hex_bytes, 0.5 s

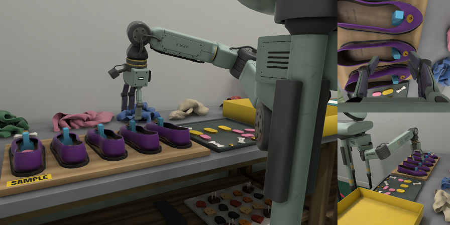R -117 177 872, -11 98 18, -49 -21 84, 74. Base. Camera 1131, 0 21 98, 100 -1 0

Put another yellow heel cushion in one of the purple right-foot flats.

2157C881090E8107EC624800800800
